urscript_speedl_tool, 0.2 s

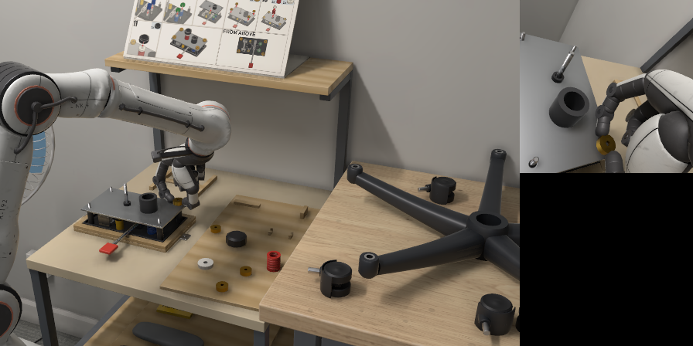R -188 729 1322, -2 100 4, -47 -5 88, 0, tips 10 50 154, 38 80 156, 9 63 99, -14 58 89, -31 58 80. Base. Camera 785, 0 44 90, 100 -1 0

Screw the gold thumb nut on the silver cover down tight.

speedl(in_tool([0.000, 0.000, 0.000, 0.00, 0.00, 0.00]), a=5)
rq_move(255)
set_thumb([0.005, -0.002, -0.001])
set_index([-0.005, 0.004, -0.001])
set_middle([0.000, 0.000, 0.000])
set_ring([0.000, 0.000, 0.000])
set_little([0.000, 0.000, 0.000])
set_base([0.000, 0.000, 0.00])
